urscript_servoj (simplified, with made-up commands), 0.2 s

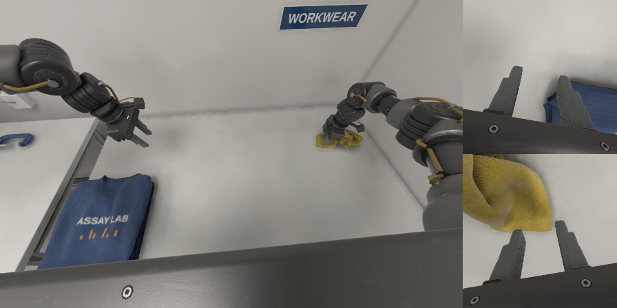R joints 73 43 -89 48 -67 -4 18, 612 -507 815, 12 -2 -99, -96 24 -12, 36. L joints 108 45 -115 109 -58 9 59, 528 258 1002, 11 -26 -96, -99 8 -14, 41. Torso joints 768. Base. Head -5 55. Camera 122 -6 1453, 57 -5 -82, -9 -100 0
right: servoj([1.2708, 0.7508, -1.5565, 0.8406, -1.1663, -0.0699, 0.3221])
right: rq_move(171)
left: servoj([1.8879, 0.7862, -2.0007, 1.9049, -1.0148, 0.1638, 1.0324])
left: rq_move(160)
set_torso([0.768])
set_base([0.000, 0.000, 0.0000])
set_head([-0.0864, 0.9610])

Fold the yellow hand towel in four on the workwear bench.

right: servoj([1.2485, 0.7072, -1.5595, 0.7609, -1.1407, -0.0602, 0.3322])
left: servoj([1.8883, 0.7865, -2.0005, 1.9060, -1.0150, 0.1635, 1.0332])
set_base([0.000, 0.000, -0.0001])
set_head([-0.0836, 0.9601])
